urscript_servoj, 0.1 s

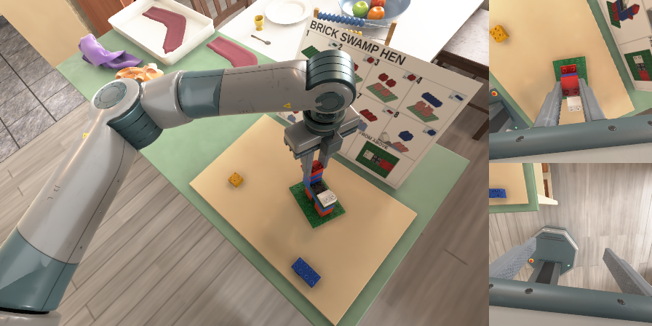R joints 113 37 -85 123 -64 96 -92, 449 -141 1127, 0 0 -100, 0 -100 0, 128. L joints 90 44 -83 86 -91 97 -58, 676 314 975, 0 0 -100, 98 -18 0, 31. Torso joints 680. Camera 444 119 1532, 17 47 -86, 82 -56 -15
servoj([1.9711, 0.6512, -1.4775, 2.1395, -1.1210, 1.6752, -1.6139]) # right
rq_move(0) # right
servoj([1.5661, 0.7670, -1.4500, 1.5031, -1.5861, 1.6851, -1.0195]) # left
rq_move(194) # left
set_torso([0.680])

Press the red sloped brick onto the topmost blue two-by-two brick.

servoj([1.5646, 0.7661, -1.4506, 1.5007, -1.5862, 1.6839, -1.0211]) # left
rq_move(136) # left
